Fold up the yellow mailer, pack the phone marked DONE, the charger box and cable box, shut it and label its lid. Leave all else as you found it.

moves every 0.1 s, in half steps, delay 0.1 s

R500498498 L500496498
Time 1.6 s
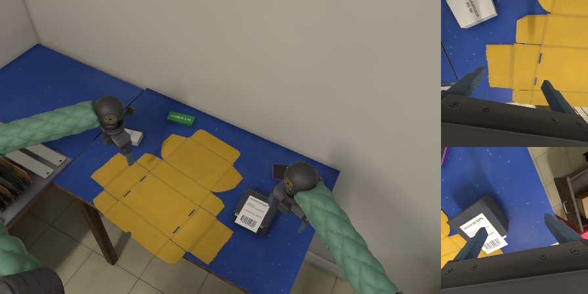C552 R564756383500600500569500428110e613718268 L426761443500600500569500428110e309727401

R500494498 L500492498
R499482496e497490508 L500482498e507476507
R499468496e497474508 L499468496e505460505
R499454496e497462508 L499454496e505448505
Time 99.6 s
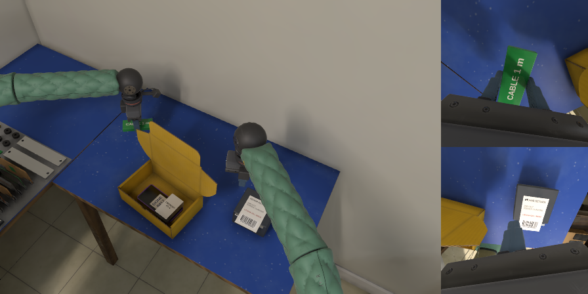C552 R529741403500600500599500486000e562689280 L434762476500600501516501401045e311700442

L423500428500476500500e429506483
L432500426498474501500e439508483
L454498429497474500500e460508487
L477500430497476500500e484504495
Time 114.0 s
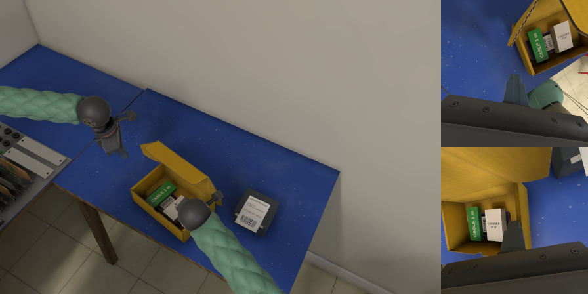C552 R494767390499588548581529449000e564711258 L435744429522597502519498402000e296698438

L535468463507570522540
L555482450500570520540e613484520
L569492442499574518526e623486517
L574496439499570518500
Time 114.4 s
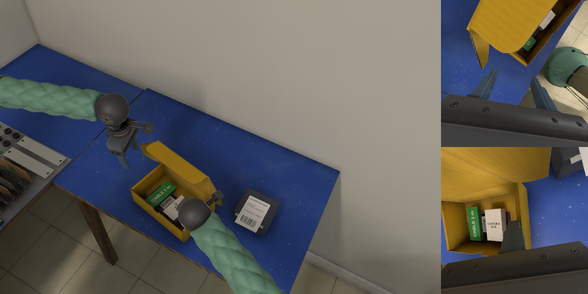C552 R494767390499588548581529449000e564711258 L443739421507600498467500406070e312693443

L574506436500552513500
L571516438499532508500
L544514459501516504500
L521518471
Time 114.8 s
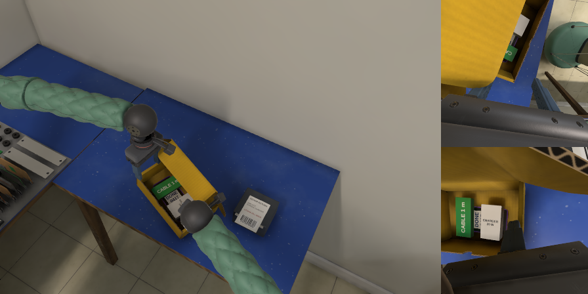C552 R496768388498587548580531448000e564710257 L457738411499600497440497420070e335691444

hold
L505518486498510507500
R486502511 L502514489
R496498501 L496510495
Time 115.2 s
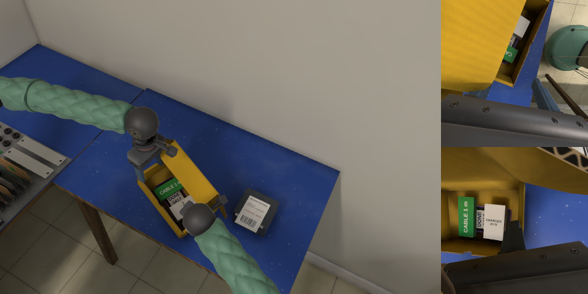C552 R496768388496587550579533449000e564711254 L459739410501600497441498419070e337692444

R507492490 L491506504
R511484484 L484510509
R509480483 L479514516
R507476480 L474518522
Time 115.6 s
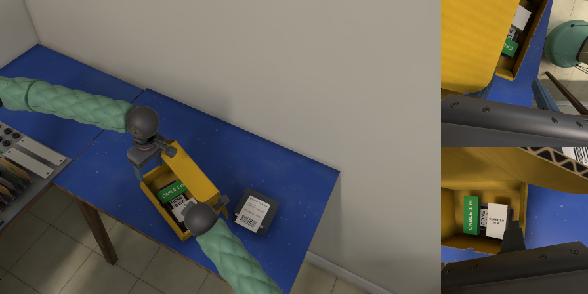C552 R497766386497588548580531449000e565710252 L457741412498600497438496422070e336693444

R509478476 L473520523e480504500
R511482474 L473522523e482510499
R509486478 L475524524e482512499
R505490486 L479526521e486516498
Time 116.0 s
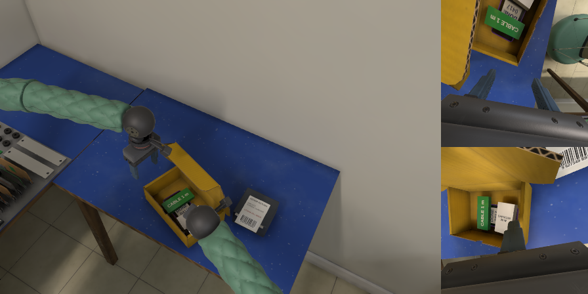C552 R500762381498588548581529449000e566707248 L452746417497600497437496422070e331693444

L482522519
L485518516
L482514513
L463506508
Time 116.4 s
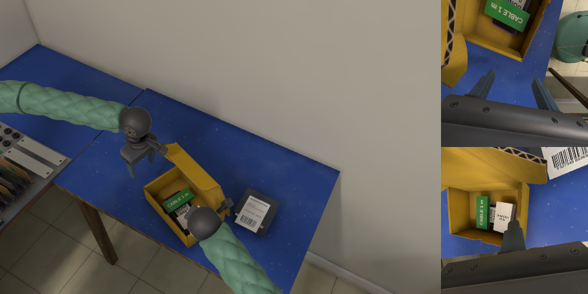C552 R500762380498588547581529449000e566706246 L449750421497600497437496422070e326696444

L445502507
L458498504
hold
hold
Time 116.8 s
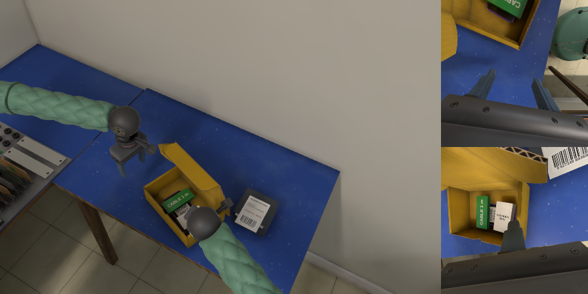C552 R500761380498588547581529449000e566706246 L441751422497600497437496422070e318696443

hold
hold
hold
R496496498 L496496498
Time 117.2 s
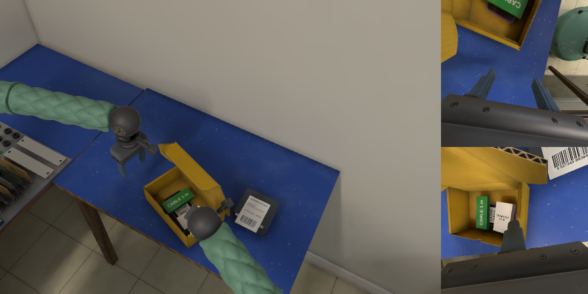C552 R500762380498588547581529449000e566706246 L441751422497600497437496422070e318696443

R495496496
hold
hold
hold
R517478462490492493500 L508506501494470489460
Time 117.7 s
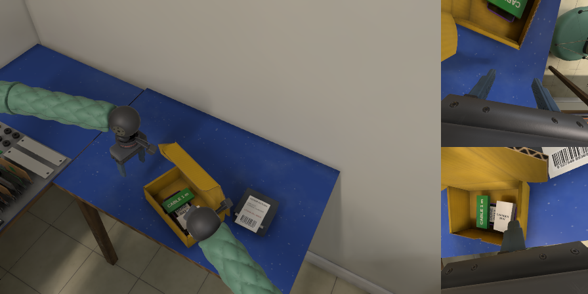C552 R500762380498588547581529449000e566706246 L441751422497600497437496422070e318696443

R534454429481482485538 L518514504491440479460
R543434427481472482500e508440454 L520518507491428474460e474536492
R538426448485462484500 L522518506491430474460e474532492
R543412470489452486500 L522520509489428473466e473534491
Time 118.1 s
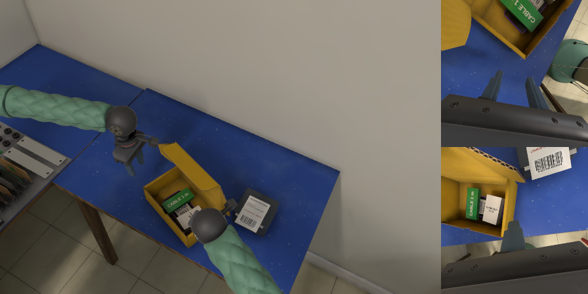C552 R506754370501592539589517457000e567698238 L444754423511599494466498406033e313701442

R541412491493446490500 L523520507489428473500
R540422517498446494500 L526520508488428474500
R540436540501450494500 L529524505485428474500
R536460568505456496500 L540532497479430476500
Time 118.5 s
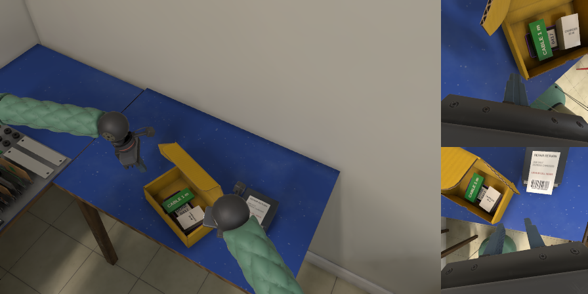C552 R515737367495594534599508492038e567689233 L450759425532595497518491402000e307708440

R531476584506464498500 L546540491475436477500
R515492556504480499500 L531534491482462483500
R503494520 L509522496
L498510497e507504500
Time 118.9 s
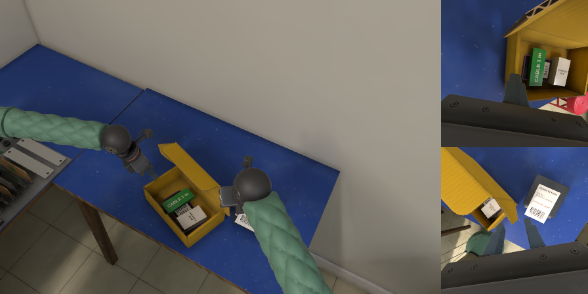C552 R522732382487593534598507518038e568688243 L458767424546589500554472421000e307719437

R496494495502500499500 L495508496
hold
hold
L497508500500500503500
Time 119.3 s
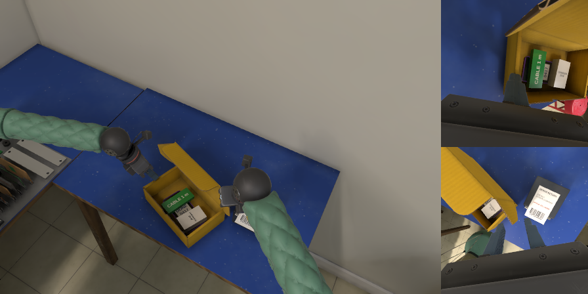C552 R521731381488593535598506518038e568688242 L458767424548588501554471421000e306719437

hold
hold
R489504496501520502500
R481512495504538505500e500506503
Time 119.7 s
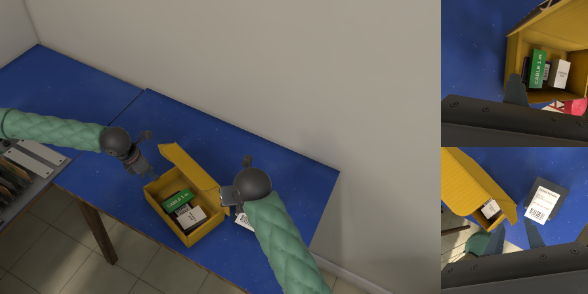C552 R522732382488593535598506518038e568688243 L458768424548588501554471421000e307719437

R479522499505538504500e499510508
R481530505504530502500e499512516
R485544514501518502500
R495546519500506500476
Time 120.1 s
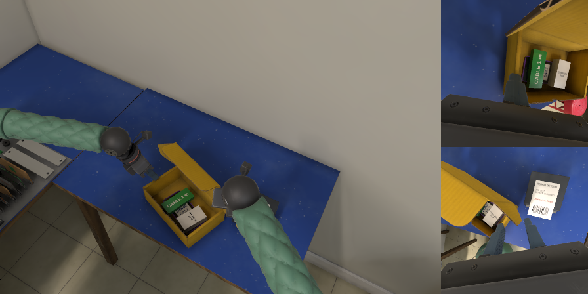C552 R518737381495592539599509493038e568690243 L458768424548588501554471421000e307719437

R498530514
R496510505
hold
R496498498500502500500
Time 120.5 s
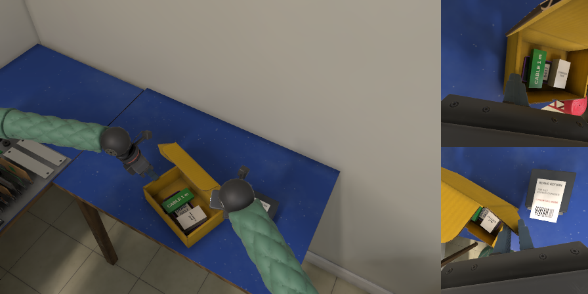C552 R518743384496592539599509490014e567693246 L458768424547588500554471421000e307719437

R492498496501518502500
R486498495502534503500
R479498496505548504500
R478498497506556505500
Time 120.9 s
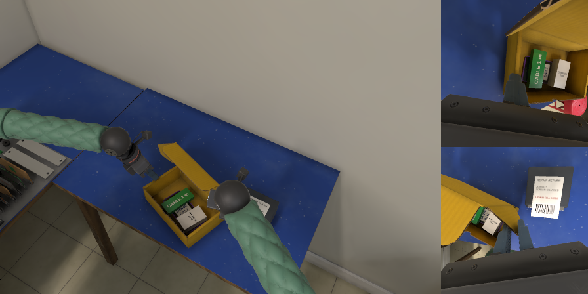C552 R516744384500591541597510478014e567693246 L458768424548588500554471421000e307719437

R474498499514558505500
R474500502520560503500
R477500503517558502500
R481498505509552506500e493512550
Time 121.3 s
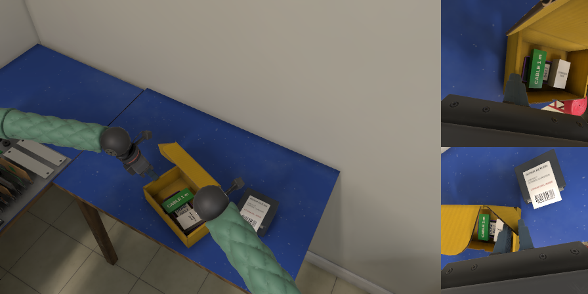C552 R511744384516588546579517441015e567697250 L458768424548588500554471421000e307719437

R483498508505544504500
R486498505504534502500
R491498502501520502500
hold
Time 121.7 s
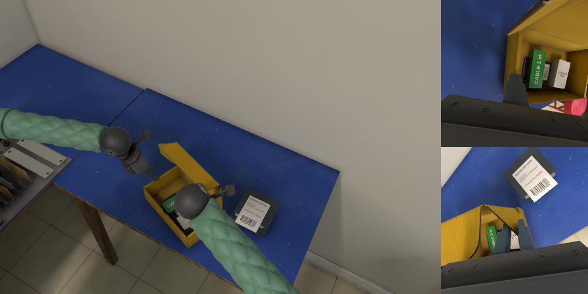C552 R508744385528586543556522420015e566699259 L458768424548588500554471421000e307719437

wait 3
R499498498
hold
hold
R507498490490478503503 L496496501
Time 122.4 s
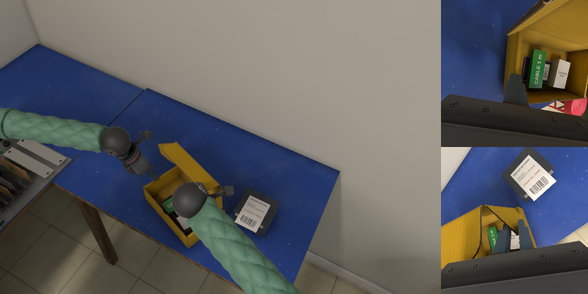C552 R508744385529586543554522419015e565699259 L458768424548588500554471421000e307719437

R511498479481456505500 L490480507501502504500
R516498465476450505500 L477452530505506514500
R512498456475456504500 L466430554509510526500
R508498448474468502500 L474424568509514536500
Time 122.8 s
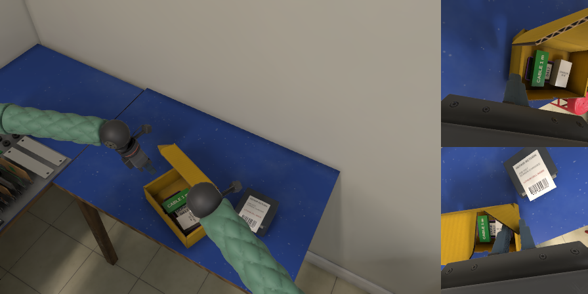C552 R511745380515592537575514435018e567696253 L455762429542591501554476419000e306716438

R504500449474482502491 L494426568506514541500
R512496466474490505482 L521426557507516542500e608434523
R520494487475494507500 L537432539509516538500e622438518
R523490497478498507500 L530454520507510525500e590462509
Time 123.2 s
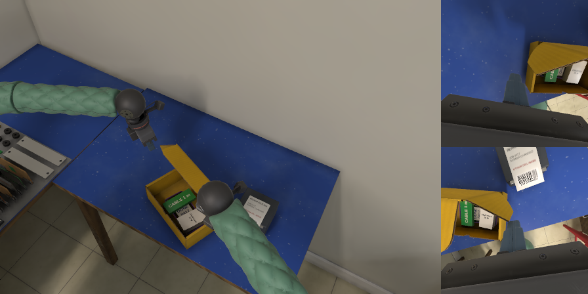C552 R513744372508598520583504444000e567692248 L456746442515599503549496413000e318702442

R522490503481500505500 L511482504e540490503
R518486511487500502500
R512488519493502500500
R508492514
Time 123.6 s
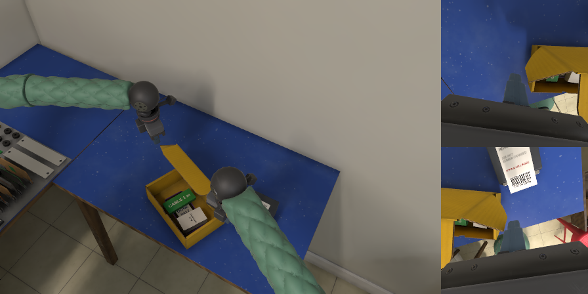C552 R518743374505600508583501444000e567690253 L459743444508600505547501411000e328696444

hold
hold
R499498498
hold
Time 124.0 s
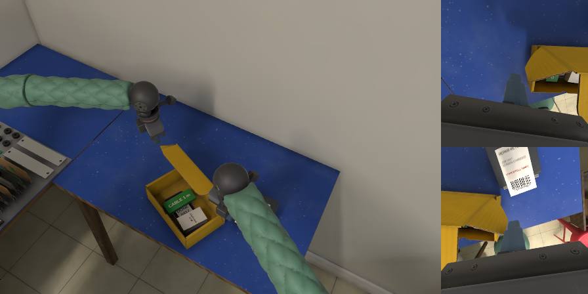C552 R519742375505600508583500443000e567690255 L459743444508600505546501411000e328696444

hold
R496498501
hold
R496496501
R497496500
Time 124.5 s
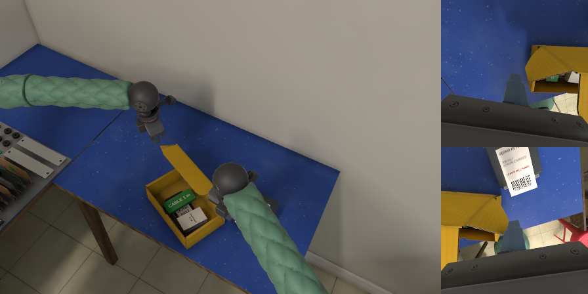C552 R519743375505600508583500443000e567690255 L459743444508600505547501411000e328696444

hold
hold
R486500488505506494500 L507500492505508494500
R473502481509512488500 L516504485509512488500
R470502490508514494500 L516504478504506492500
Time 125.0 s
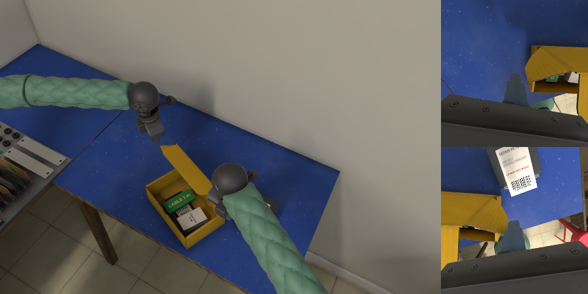C552 R518743375507599509582499442000e567690255 L460743443509599506545501411000e328696444

R473502508504512505500 L512502476495496496500
R476506518504514515500 L511506474484486499500
R475508519506518521500 L512510473477482500500
R478508517504518525500 L511510474476482501500
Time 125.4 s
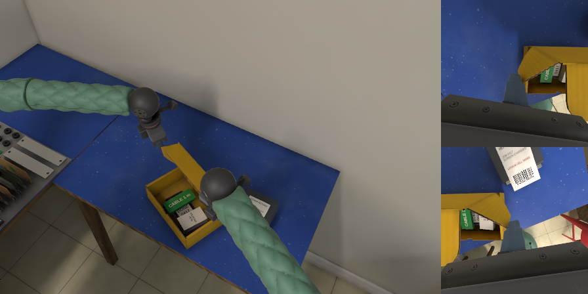C552 R513744375506599512575503434000e567692256 L463744438513599503546497411000e330699443

R480506513501516524500e499514506 L509506478477482503500
R481506512501516524500e498518507 L507506480476482505500
R482506513501514524500e498520507 L507506480476486505500
R482510516503510523500e496526511 L510510480478492504500
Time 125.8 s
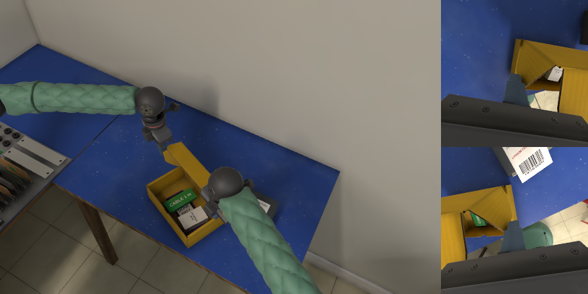C552 R509746378490599514564517425000e566695255 L465746434511599488558484420000e333703443

R483512518503506520500 L511512482480496503500
R483514518502502519500 L511514482480498503500
R483514518502500519500 L509516483481498502500
R488520511501500514500 L506520488487498502500
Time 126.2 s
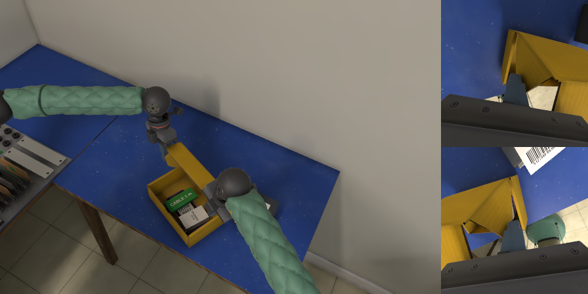C552 R506749381476596515557527422000e566699256 L468749430509596473562473426000e337707442

R494522502 L501522494494500502500e518512497
R496518498 L498520497500500500500
R497510500503500498500 L497512500503500498500
R497504500
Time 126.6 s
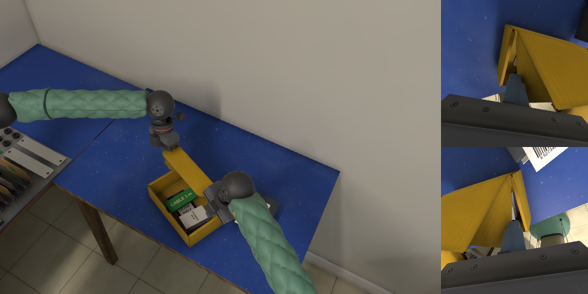C552 R505753383469594515555531422000e565703256 L469754429508594467563470428000e338709442

hold
hold
hold
hold
R501502504502500496500 L501508502502500499500
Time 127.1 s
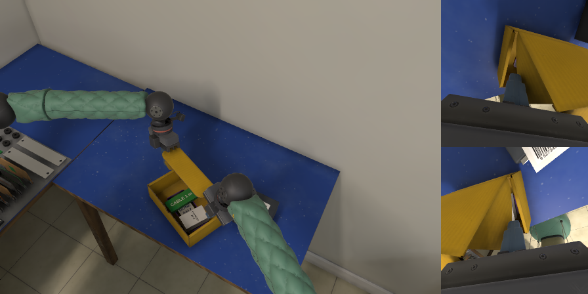C552 R505754383470594516555531423000e565703255 L469754429509594468562470428000e337710442

R503506508504500492500 L504512505505500494500
R497514502509500486500 L498520501510498487500
R490520497515500481500 L491526494514498482500
R487526492517500477500 L487532492517500479500
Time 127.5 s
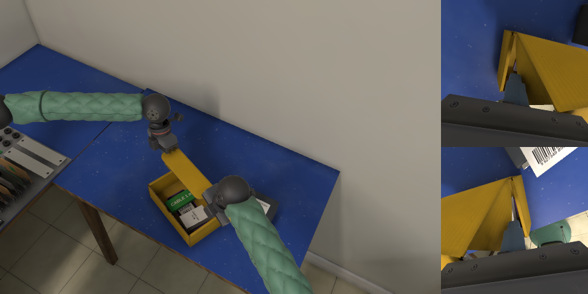C552 R505756383477595522558531425000e565703255 L469756429517595474560469426000e335711441

R488528491518500474500 L487534492519500478500
R490530493518500474500 L489536496520498477500
R494530495518500474500 L492536499519498475500
R500528493519500475500 L490536503517500477500
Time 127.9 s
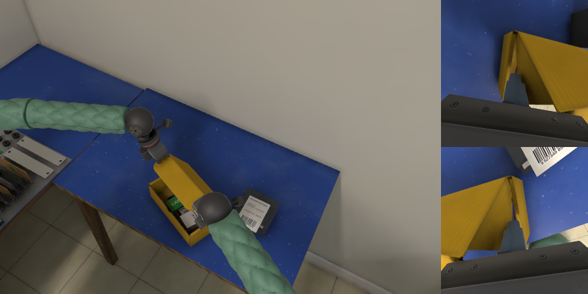C552 R503762382495593536564531429000e566705251 L467761428534593488554470421000e324715440

R503526490517500477500 L486526508517502479500
R499518488512500483500 L466488515514510495500e467486500
R496512491507500492500 L449446519513522510500
R497510492 L450424513517540519500
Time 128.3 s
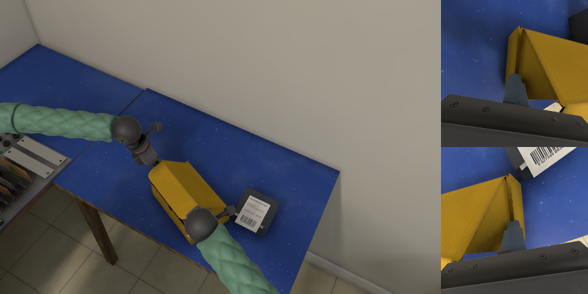C552 R503767380508588546568529433000e565708248 L462762430543590497547475415000e314717439

R498510494 L464426502520558523500
L478430497523566523500
R502504499499502498500 L482432496523570523540
L492440489520570523540e550448512
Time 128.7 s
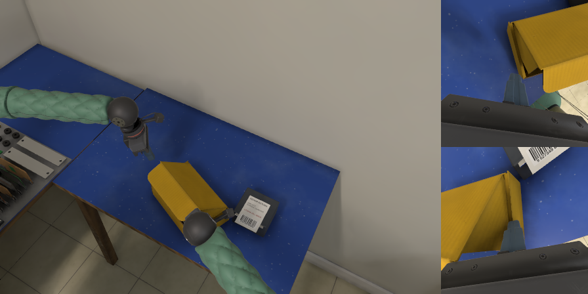C552 R503768380508588547568530433000e565709247 L455747431527596497510494401000e314705441

L505450476517572522540e561454511
L525468456513572520540e582470508
L544480439507574520540e602478505
L554492432502572519524
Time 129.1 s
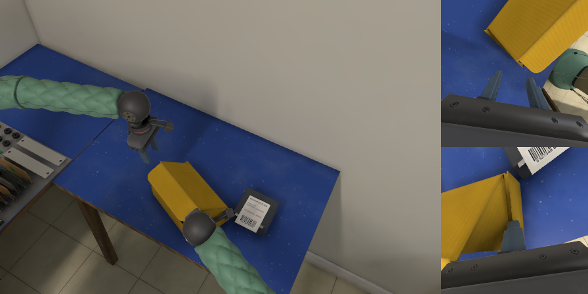C552 R503768380509588547568529433000e565709247 L458739425510599498458502409056e326695444

L559496425502570519500
L558508424502550513500
L553514427500530507500
L532510453500514503500
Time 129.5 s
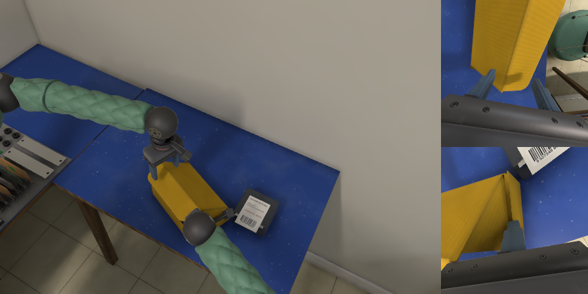C552 R503768380509588547568529433000e565709248 L471740409497600497424496435070e348692443

hold
hold
L496498501
L500502500
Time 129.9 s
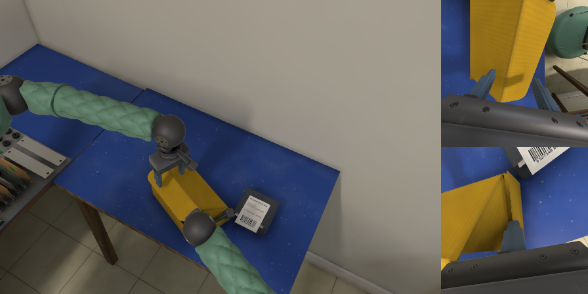C552 R503768380509588547568529433000e565709248 L474741406496600497422495438070e355693442

L507518510
L513536518e510516497
Re500496510 L508542514
L502536506502502499500
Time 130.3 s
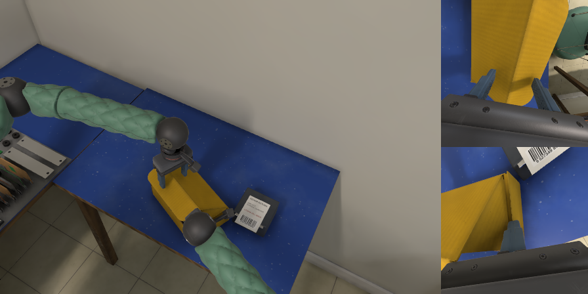C552 R503768380509588547568529433000e565709247 L476746408496600497422495438070e356695442

L501528504505502494500
L504526505507500490500
L506526508507500492500
L509528508
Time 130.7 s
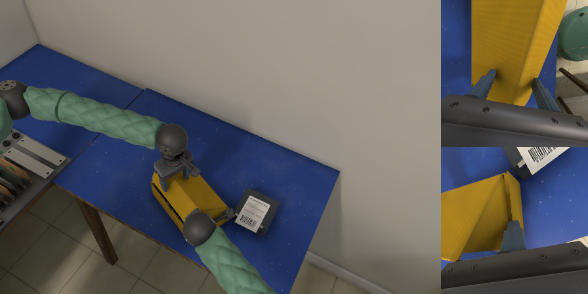C552 R503768380509588547568529433000e565708248 L477753409500600500421501438070e355698442

L506528505503500498500
L502528503504500495500
L497528500506500491500
L493526498509500488500
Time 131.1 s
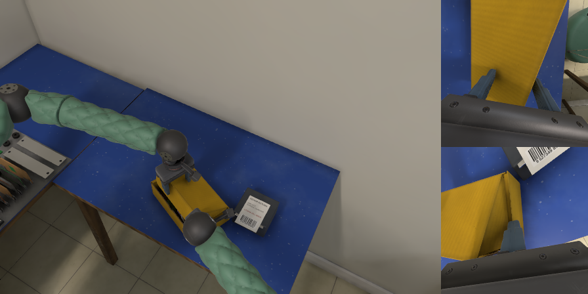C552 R503768380509588547568529433000e565708248 L478758410503600503421505439070e355701441

L491524494514500485500
L490524493512498483500
L490518493507500490500
L487512492503500498524
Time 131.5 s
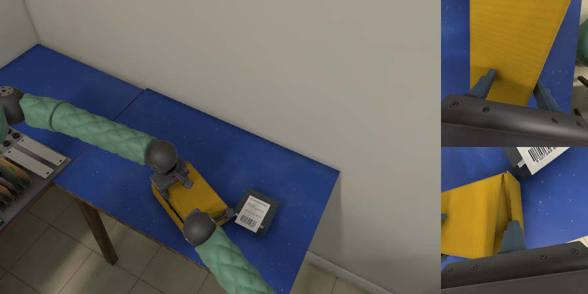C552 R503768380509588547568529433000e565708248 L477763409515598512423519439071e350704442

L482510486500500503500
L477510483496500505500
L482516489495500506500
L488522494493500508500
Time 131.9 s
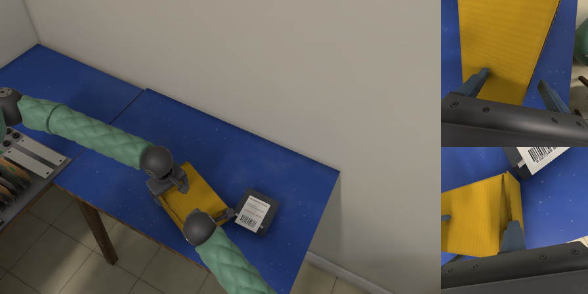C552 R503768380509588547568529433000e565708248 L474765407514598512422518440095e348705442

L492524496492500509500
L495518496492498509500
L496512498495498506500
L496510498496500505500e513502498
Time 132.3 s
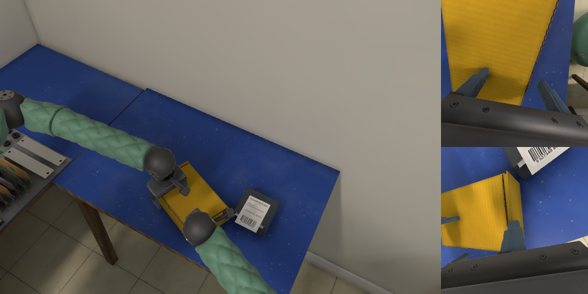C552 R503768380509588547568529433000e565708248 L473770406509599507422511439095e348708441

L496508498
L497506500498500504500
hold
hold
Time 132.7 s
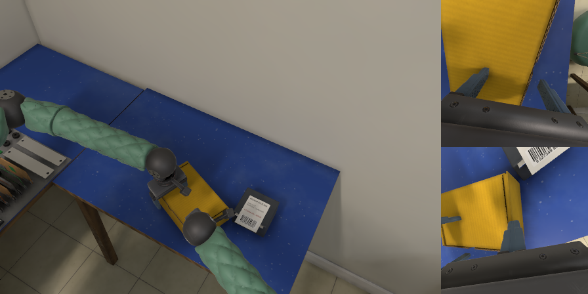C552 R503768380509588547568529433000e565708248 L473770406508599507422510439095e349707441

R508466494497500500500 L495466494498500501460
R515436494492500503500 L492428486503498498460
R515432519479500509500 L489420468519492485460
R505452546464502515500 L482444451532486473460
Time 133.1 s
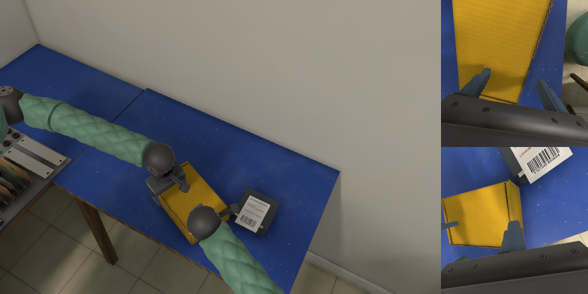C552 R506760379507590543567528431000e566705247 L473761404510599510423514438078e349704442

R500460570456502518500 L483460445539484465468
R501462577454502519500 L492466443542484463500
R501466574456502518500 L512474436540484467500
R502466572459502519500 L531478429537486469500e592506483
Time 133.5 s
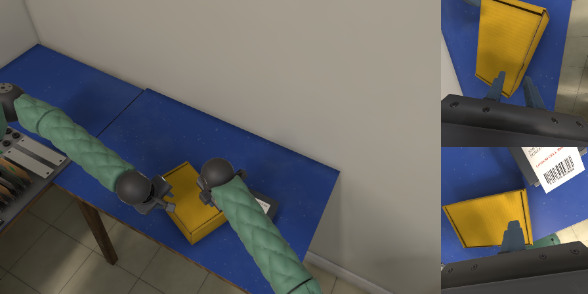C552 R507752394495599513564513424000e564699269 L471753393531587540438550439035e350701442

R497474572462502516500 L552482423535486471500
R491486574471502512500 L564486426535486471500
R478508580485502507500 L575490430535488471500
R471524577 L581492438534488472500e633512444
